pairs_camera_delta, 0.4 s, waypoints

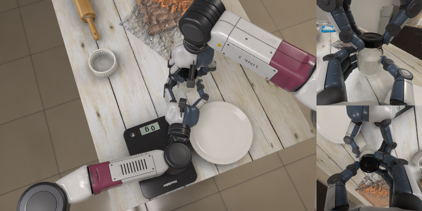R 86 -93 736, 0 31 95, -100 -6 2, 43, tips 0 -30 144, 23 20 146, 0 30 146, -23 19 146. L 85 -69 787, 18 -88 45, 98 17 -6, 52, tips 0 35 144, 23 -35 147, 0 -34 146, -23 -33 146. Camera 830, -1 -32 -95

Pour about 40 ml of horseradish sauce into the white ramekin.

R: position x=+1 y=+0 z=+0 rotation rx=-0.1 ry=+0.4 rz=+0.1 grip=-15 thumb thumb_x=+0 thumb_y=+31 thumb_z=-13 index index_x=+0 index_y=-17 index_z=-6 middle middle_x=+0 middle_y=-20 middle_z=-5 ring ring_x=+0 ring_y=-17 ring_z=-6 | L: position x=+1 y=+1 z=+0 rotation rx=-0.2 ry=+0.2 rz=+0.1 grip=-15 thumb thumb_x=+0 thumb_y=-33 thumb_z=-11 index index_x=+0 index_y=+18 index_z=-4 middle middle_x=+0 middle_y=+18 middle_z=-4 ring ring_x=+0 ring_y=+19 ring_z=-4
